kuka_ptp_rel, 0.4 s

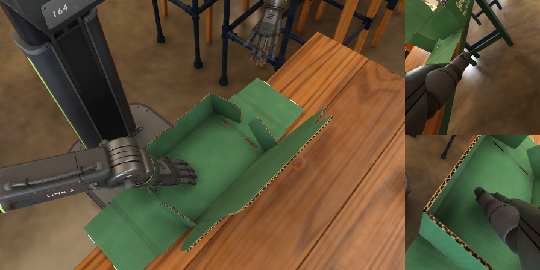R joints 55 48 -84 109 68 -58 -19, 412 -135 798, -4 -27 -96, 20 94 -27, 24, tips 46 87 62, 23 120 81, 3 127 88, -15 122 82, -33 103 71. L joints 36 88 -87 98 156 -34 -117, 314 379 769, 6 -13 -99, -39 91 -14, 24, tips 47 -87 62, 22 -118 84, 3 -129 85, -15 -121 82, -34 -103 71. Torso joints 729. Base. Camera 702 -281 1532, -36 37 -86, 74 67 -2

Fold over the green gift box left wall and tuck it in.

R: PTP_REL {A1 -0.11, A2 0.02, A3 -0.05, A4 0.01, A5 -0.16, A6 0.12, A7 0.03}
R: GRIP(8.5)
R: SET_middle({middle_x 1.9, middle_y 2.1, middle_z -1.5})
L: PTP_REL {A1 -11.84, A2 -4.94, A3 9.90, A4 3.53, A5 -0.72, A6 12.18, A7 3.58}
SET_torso({t1 1.1})
